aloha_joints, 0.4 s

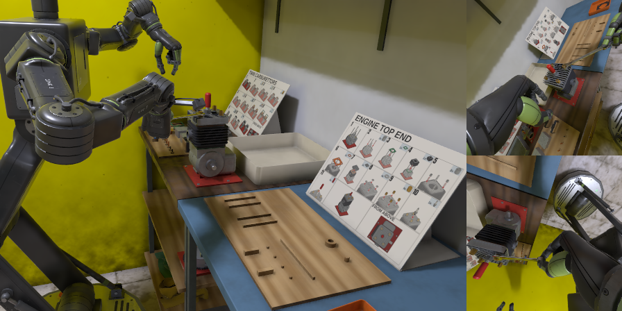R joints 49 67 -57 134 100 -54 158, 334 -77 245, 14 99 -9, -16 -7 -98, 0, tips 16 40 123, 17 50 125, 6 45 63, -10 43 56, -22 42 51. L joints 82 67 -51 140 86 -86 45, 345 186 342, 0 0 -100, -89 45 0, 11, tips 15 -28 124, 15 -66 125, 6 -43 74, -10 -40 66, -21 -39 59. Torso joints 467. Base. Camera 311 -1201 559, 18 92 -35, 98 -18 4
[1.434, 1.172, -0.891, 2.445, 1.506, -1.510, 0.784, 0.12, 0.015, -0.028, 0.124, 0.015, -0.066, 0.125, 0.006, -0.043, 0.074, -0.010, -0.040, 0.066, -0.021, -0.039, 0.059, 0.859, 1.175, -1.001, 2.340, 1.749, -0.940, 2.751, 0.00, 0.016, 0.040, 0.123, 0.017, 0.050, 0.125, 0.006, 0.045, 0.063, -0.010, 0.043, 0.056, -0.022, 0.042, 0.051, 0.467, 0.000, 0.000, 0.000]

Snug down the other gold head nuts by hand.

[1.433, 1.173, -0.891, 2.445, 1.506, -1.509, 0.783, 0.11, 0.015, -0.028, 0.124, 0.016, -0.066, 0.125, 0.006, -0.044, 0.074, -0.010, -0.040, 0.066, -0.021, -0.039, 0.059, 0.860, 1.161, -1.005, 2.353, 1.734, -0.935, 2.770, 0.00, 0.023, 0.072, 0.106, 0.023, 0.024, 0.111, 0.006, 0.045, 0.063, -0.011, 0.043, 0.056, -0.021, 0.042, 0.051, 0.467, 0.000, 0.000, 0.000]
